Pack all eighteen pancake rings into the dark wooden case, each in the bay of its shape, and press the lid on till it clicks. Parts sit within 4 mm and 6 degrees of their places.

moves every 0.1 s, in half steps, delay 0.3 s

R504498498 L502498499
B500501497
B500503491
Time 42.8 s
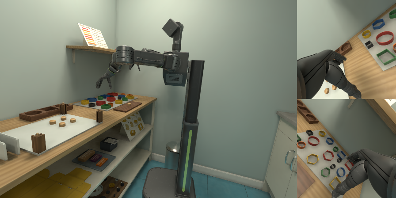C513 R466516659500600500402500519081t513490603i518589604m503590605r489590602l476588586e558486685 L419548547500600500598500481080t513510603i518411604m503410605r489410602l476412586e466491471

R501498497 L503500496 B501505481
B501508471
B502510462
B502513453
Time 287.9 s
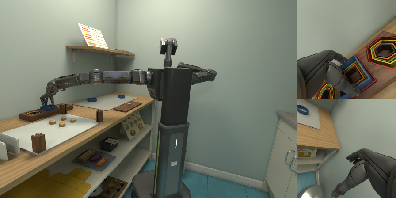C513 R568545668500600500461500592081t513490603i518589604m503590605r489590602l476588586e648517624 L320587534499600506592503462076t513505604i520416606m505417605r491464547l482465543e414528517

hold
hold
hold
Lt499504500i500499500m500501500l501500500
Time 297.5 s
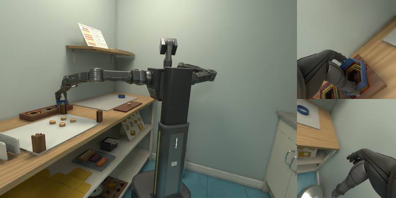C513 R568545668500600500461500592081t513490603i518589604m503590605r489590602l476588586e648517624 L331583561499600501592501462076t512505605i520416606m505417605r492465547l482465543e415524513

hold
hold
L503498501
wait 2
L504496500
Lt501488502m500509501r500499500
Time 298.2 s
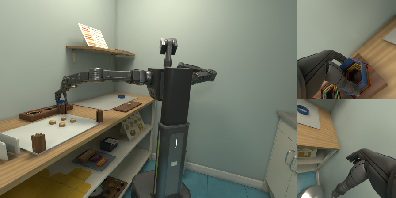C513 R568545668500600500461500592081t513490603i518589604m503590605r489590602l476588586e648517624 L331583561499600500592501462076t512505605i520416606m505417605r492465547l482465543e415524513

hold
hold
L502498499
L501500497500502500500
L501504497
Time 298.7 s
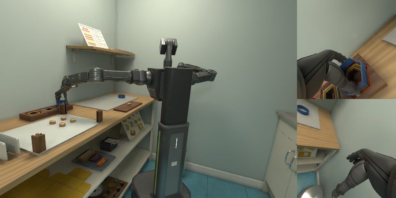C513 R568545668500600500461500592081t513490603i518589604m503590605r489590602l476588586e648517624 L331583561499600500592501462076t513505605i520416606m505417606r492464547l482465543e415524513

L501508497
L502510499
L502510499t499488502i499505502
L502506499
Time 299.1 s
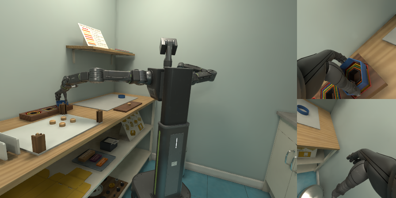C513 R568545668500600500461500592081t513490603i518589604m503590605r489590602l476588586e648517624 L331584560499600500592501461076t513505605i520416606m505417606r492464547l482465543e415524513

hold
L504500498
hold
hold
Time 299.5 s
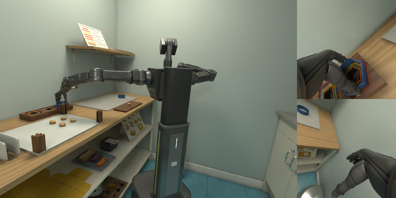C513 R568545668500600500461500592081t513490603i518589604m503590605r489590602l476588586e648517624 L331586560499600500592501461076t513505605i519416606m505417606r492464547l482465543e415524513

hold
L502500499
L502504499
L502510499
L502512499
L501512497
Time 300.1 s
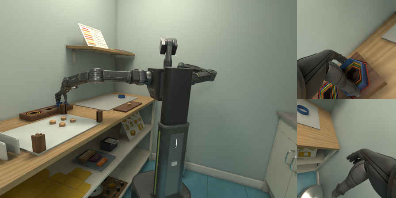C513 R568545668500600500461500592081t513490603i518589604m503590605r489590602l476588586e648517624 L331586560499600500592501461076t512506605i519416606m505417606r492464547l482465543e415524513

L499510498
L501506497
Lt498488502i500505501
hold
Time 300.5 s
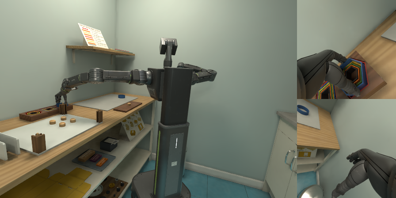C513 R568545668500600500461500592081t513490603i518589604m503590605r489590602l476588586e648517624 L331588560499600500592501461076t512506605i519416606m505417606r492464547l482465543e415525514

hold
Lt500507498i500499500m500501500l501500500
Lt500512496m500501500
Lt499514495m500501500
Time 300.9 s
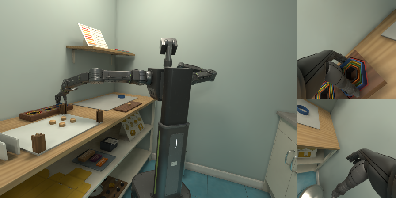C513 R568545668500600500461500592081t513490603i518589604m503590605r489590602l476588586e648517624 L331589560499600500592501461076t511506604i520417606m505417606r492464547l482465543e414525514

Lt499508496i500501500m500499500
L502498499t500499500i500501500m500499500
Lt500498501
Lt502496502
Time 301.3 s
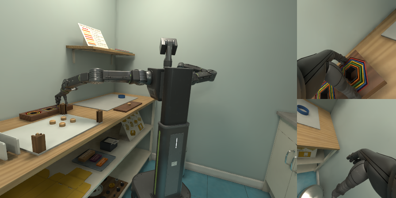C513 R568545668500600500461500592081t513490603i518589604m503590605r489590602l476588586e648517624 L331589560499600500592501461080t511517601i519417606m505418606r492464547l482465543e414525514

Lt501497501
Lt500498501
Lt499500500
Lt499500500
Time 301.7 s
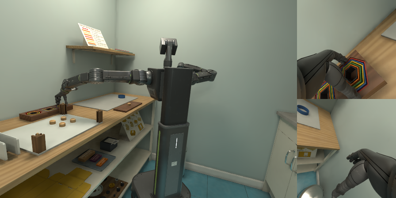C513 R568545668500600500461500592081t513490603i518589604m503590605r489590602l476588586e648517624 L330589560499600500592501461080t511513602i519417606m505417606r492464547l482465543e414525514

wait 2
L502486499t502496502i500496499m500495500r500502506l500502505
L504474503t502498501i500494498m500493499
L515466517
L533470539500502500500
L559476578500506500500m500499500r500500502l500500501
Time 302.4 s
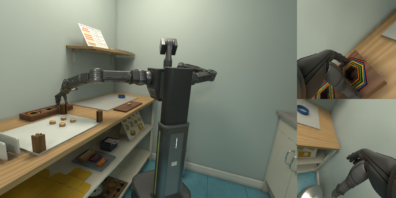C513 R568545668500600500461500592081t513490603i518589604m503590605r489590602l476588586e648517624 L330588560499600500592501461080t511511603i520415605m505415606r492465550l482466545e415525514

L581482609500508500500l500500501
L597486631502510499500l500500501
L605490638502510499500r500500502l500500501
L606492640502510499500l500500501
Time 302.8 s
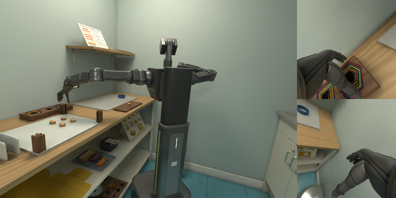C513 R568545668500600500461500592081t513490603i518589604m503590605r489590602l476588586e648517624 L336584568499600500591501459080t512511603i520411604m505410605r492466554l482467548e415524513

L606494640500510500500
L606494640500510500500
L606496640499508498500
L605496642502508499500e480526590
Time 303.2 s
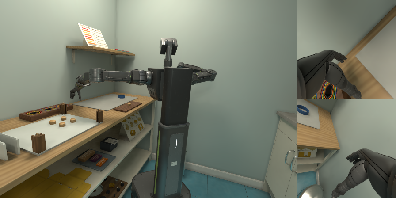C513 R568545668500600500461500592081t513490603i518589604m503590605r489590602l476588586e648517624 L352582591499600501589501455080t512511603i520411604m505410605r492466556l482467549e413526518

L606498641502510499500e485522599
L606498640502510499500
L606498640500510500500
L604500640500510500500
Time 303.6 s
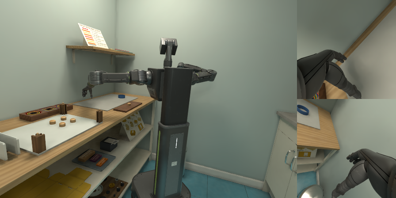C513 R568545668500600500461500592081t513490603i518589604m503590605r489590602l476588586e648517624 L369582614499600500587501451080t512511603i520411604m505410605r492466556l482467550e410530532

L604500640500510500500
L606502640500510500500
L606502640502510499500e535516637
L606504640502510499500e546512638
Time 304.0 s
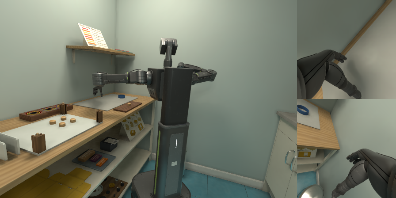C513 R568545668500600500461500592081t513490603i518589604m503590605r489590602l476588586e648517624 L386582638499600500584501446080t512511603i520411604m505410605r492466556l482467550e410535552

L605504638503510501500e558508639
L605508638501510502500e572510636
L605508638501510502500e588510635
L605510638503510501500e603506634
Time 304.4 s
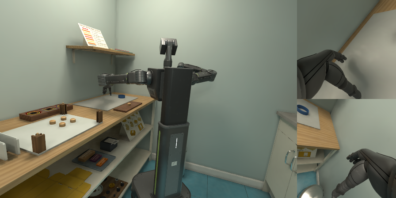C513 R568545669500600500461500592081t513490603i518589604m503590605r489590602l476588586e648517624 L403583662500600500581500441080t512511603i520411604m505410605r492466556l482467550e416537574

L600512633503508501500
L583512608503506501500
L559512578503506501500
L531508540
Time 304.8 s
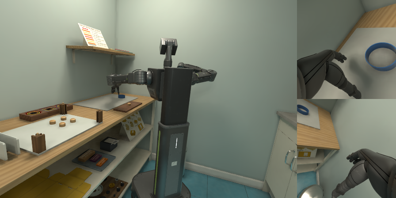C513 R568545669500600500461500592081t513490603i518589604m503590605r489590602l476588586e648517624 L420585685500600500577500437080t512511603i520411604m505410605r492466556l482467550e432538596

L513504516503502501500
hold
hold
hold
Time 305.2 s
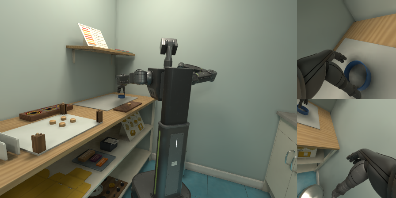C513 R568545669500600500461500592081t513490603i518589604m503590605r489590602l476588586e648517624 L429586698500600500576501435080t512511603i520411604m505410605r492466556l482467550e443538606

hold
L498498496
hold
L495498494
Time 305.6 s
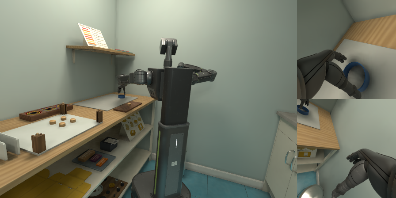C513 R568545669500600500461500592081t513490603i518589604m503590605r489590602l476588586e648517624 L429587699499600501576501434080t512511603i520411604m505410605r492466556l482467550e444538606

L493498495
hold
hold
hold
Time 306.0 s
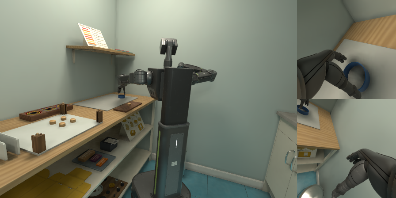C513 R568545669500600500461500592081t513490603i518589604m503590605r489590602l476588586e648517624 L429587698499600501576501434080t512511603i520411604m505410605r492466556l482467550e443538606

hold
L503504496
L505510497
L505520497
L503524496
L501524497
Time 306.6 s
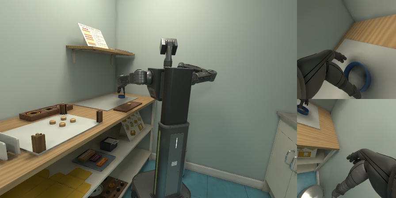C513 R568545669500600500461500592081t513490603i518589604m503590605r489590602l476588586e648517624 L429587698499600501576501435080t512511603i520411604m505410605r492466556l482467550e443539606

L498520496
hold
hold
hold
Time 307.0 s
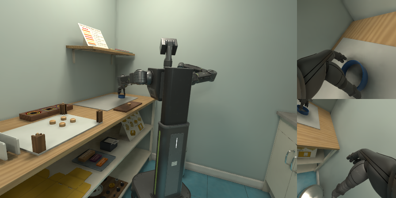C513 R568545669500600500461500592081t513490603i518589604m503590605r489590602l476588586e648517624 L429591698499600501576501434080t512511603i520411604m505410605r492466556l482467550e444540606

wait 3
L501500497
hold
hold
L500498496
L500498496
hold
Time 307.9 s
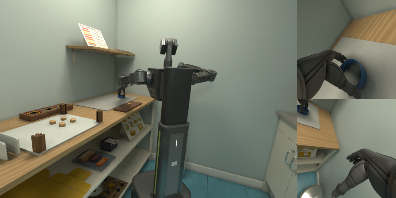C513 R568545669500600500461500592081t513490603i518589604m503590605r489590602l476588586e648517624 L429592698499600501576501434080t512511603i520411604m505410605r492466556l482467550e445541606

hold
Lt500495501i500509501m500505500
hold
Li500508501m500505500
Lt500497500i500502500m500505500
Lt500498500m500505500
Lm500505500
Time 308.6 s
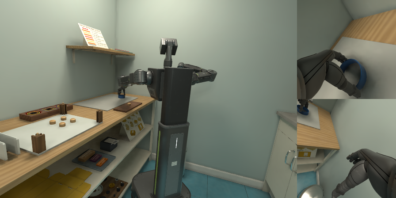C513 R568545669500600500461500592081t513490603i518589604m503590605r489590602l476588586e648517624 L429592698499600501576501435078t513507604i520418605m505415605r492466556l482467550e445541606

Lt500494501i500504500m500501500
Lt500488502i500506501m500503500r500500498
Lt500483502i500508501m500505500l501500498
Lt500482502i500509501m500507500r500500497
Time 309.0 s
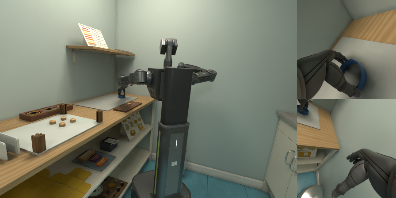C513 R568545669500600500461500592081t513490603i518589604m503590605r489590602l476588586e648517624 L429592698499600501576501434075t513507604i520419605m505418605r492466556l482467550e445541606

L500490496i499510501m500508500
L500478496t501483502r500500498l500500498
L500460496r500500498
L499444498
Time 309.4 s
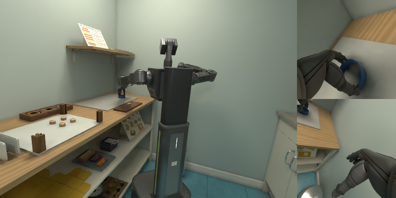C513 R568545669500600500461500592081t513490603i518589604m503590605r489590602l476588586e648517624 L429592698499600501576501434073t512505604i520419605m505418605r492466553l483467548e444541606

L501434497r500500498l500500498
L499434498
L500448496r500500498
L498468496r500500498l500499498
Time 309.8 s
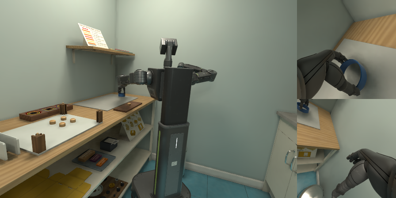C513 R568545669500600500461500592081t513490603i518589604m503590605r489590602l476588586e648517624 L430584698499600501576501435073t512505604i520419605m505418605r492466551l482467546e443538606

hold
hold
Lr499499499l500499499
hold
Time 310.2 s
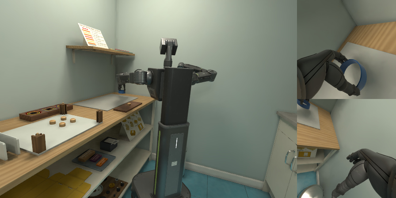C513 R568545669500600500461500592081t513490603i518589604m503590605r489590602l476588586e648517624 L429578698499600501576501435073t513505604i520419605m505418605r492466549l482466543e442535606

B499501500
B494506500
L500498496r500499499 B484516500
B472527500
B463536501
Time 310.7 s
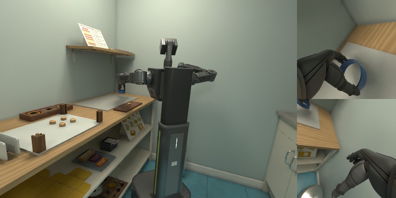C513 R568546668500600499461500592081t513490603i518589604m503590605r489590602l476588586e648517622 L429578697499600500576501434073t513505604i520419605m505418605r491465548l482465543e442535605

B459541501
B460540501
B465535500
B473527500
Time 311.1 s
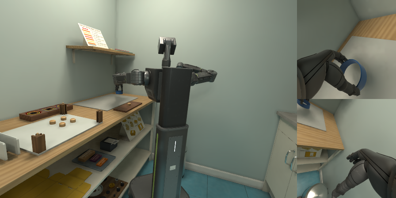C513 R559545646500600500461500592081t513490603i518589604m503590605r489590602l476588586e641517605 L420577676499600501576501435073t513505604i520419605m505418605r491465547l482465543e434535586

B484516500
hold
hold
hold
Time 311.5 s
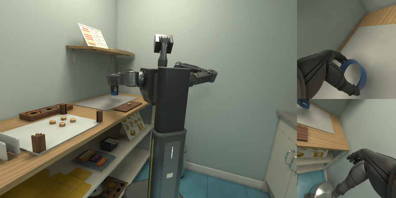C513 R554545634500600500461500592081t513490603i518589604m503590605r489590602l476588586e634517590 L415578663500600501576501435073t513505604i520419605m505418605r491465547l482465543e429535572

hold
hold
hold
hold
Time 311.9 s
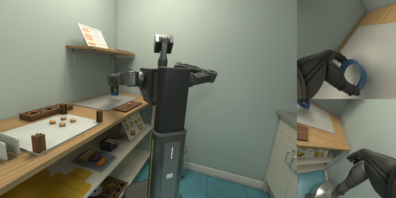C513 R555545635500600500461500592081t513490603i518589604m503590605r489590602l476588586e634517590 L416578665499600501576501435073t513505604i520419605m505418605r491465547l482465543e429535572

hold
hold
hold
hold
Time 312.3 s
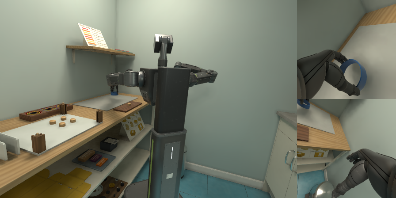C513 R554545635500600500461500592081t513490603i518589604m503590605r489590602l476588586e634517590 L416578664499600501576501435073t513505604i520419605m505418605r491465547l482465543e429535572

L486496476
L470492454500498500500
L444488419e415492428
L422484389500496500500e394468401
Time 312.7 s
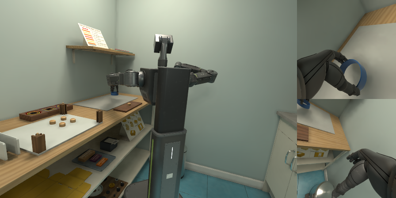C513 R554545635500600500461500592081t513490603i518589604m503590605r489590602l476588586e634517590 L415578664499600501576501435073t513505604i520419605m505418605r491465547l482465543e428535571

L408484365e387454377
L405486355499496498500e398454368
L404486353498496496500
L405486355498494496500
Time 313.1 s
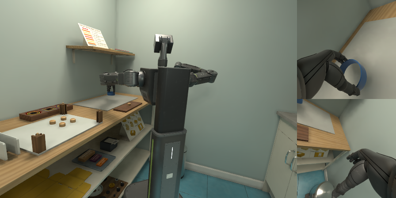C513 R554545635500600500461500592081t513490603i518589604m503590605r489590602l476588586e634517590 L405576649498600502577503436073t513505604i520419605m505418605r491465547l482465543e412532557

L403484356
L403484356497496499500
L403484356497496499500
L403484356498494501500
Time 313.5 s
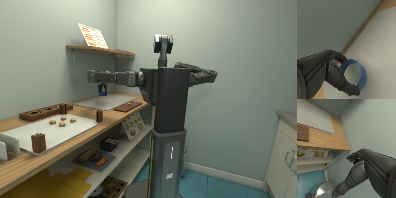C513 R554545635500600500461500592081t513490603i518589604m503590605r489590602l476588586e634517590 L387573622499600502579502438073t513505604i520419605m505418605r491465547l482465543e399528534

L403484356
L403482356500494500500
L404482358
L404482358499496498500
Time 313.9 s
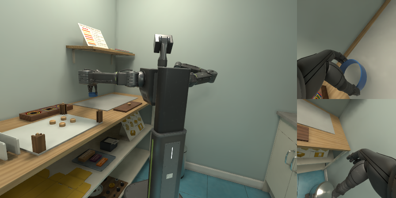C513 R554545635500600500461500592081t513490603i518589604m503590605r489590602l476588586e634517590 L372571599499600502580502440073t513505604i520419605m505418605r491465547l482465543e395527511

L404482358498496501500
L404484358498494501500
L405484360
L405486360500494500500
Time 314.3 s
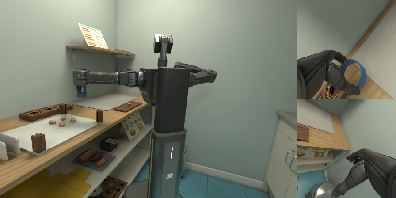C513 R554545635500600500461500592081t513490603i518589604m503590605r489590602l476588586e634517590 L358569579500600501581501442073t513505604i520419605m505418605r491465547l482465543e397526491

L405490360
L407494359500494500500
L407498359
L408506360498494501500e513504471
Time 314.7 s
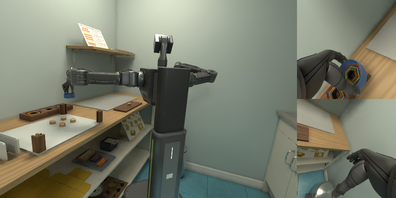C513 R554545635500600500461500592081t513490603i518589604m503590605r489590602l476588586e634517590 L340567553500600501583501444073t513505604i520419605m505418605r491465547l482465543e402525478

L410528364e505508484
L412552369499496503500
L417572374499496503500
L420578379
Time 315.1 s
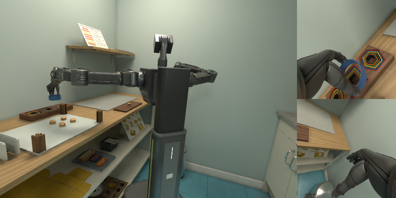C513 R554545635500600500461500592081t513490603i518589604m503590605r489590602l476588586e634517590 L327568533500600501584501446073t513505604i520419605m505418605r491465547l482465543e404525473

L435564401499496503500t501484501i499511501m501508500r500499500
L453544428499496503500
L475522459
hold
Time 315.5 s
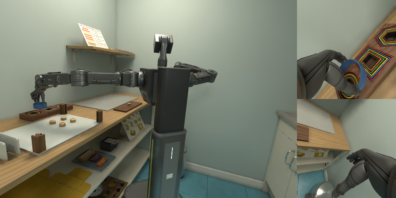C513 R554545635500600500461500592081t513490603i518589604m503590605r489590602l476588586e634517590 L312581511500600501585501448073t513505604i520419605m505418605r492464547l482465543e402526477

hold
hold
hold
hold
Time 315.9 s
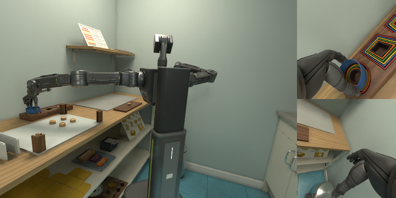C513 R554545635500600500461500592081t513490603i518589604m503590605r489590602l476588586e634517590 L310583508499600501586501449073t513505604i520419605m506418605r492464547l482465543e401527480

hold
hold
L505496502
hold
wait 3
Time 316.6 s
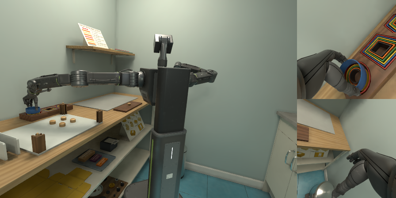C513 R554545635500600500461500592081t513490603i518589604m503590605r489590602l476588586e634517590 L310583508499600501586501449073t513505604i520419605m506418605r492464547l482465543e401527480

L503500501
L501502502
L501506502
L500508500
L502512499
L502512499
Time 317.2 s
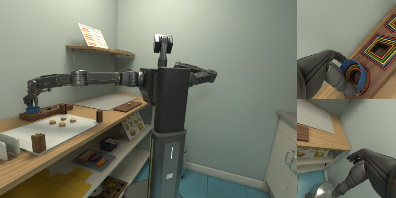C513 R554545635500600500461500592081t513490603i518589604m503590605r489590602l476588586e634517590 L310584508499600501586501449073t513505604i520419605m506418605r492464547l482465543e401527480

L504512498
L502512499
L504512498
L504512498
